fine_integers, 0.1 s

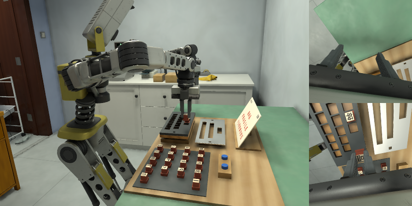R 451 -95 125, 0 -1 -100, 100 -8 0, 16. L 455 323 153, 0 0 -100, 70 -71 0, 80. Base. Camera 505 -1027 448, -19 94 -28, 98 18 -5
45056,-9475,12531,23115,21244,-102,1622,45531,32343,15300,-29025,-11924,-9,8000,0,0,0

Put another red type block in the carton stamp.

45176,-3559,12431,23115,21265,-6,645,45535,32343,15298,-29034,-11927,-1,8000,-2,-2,-3
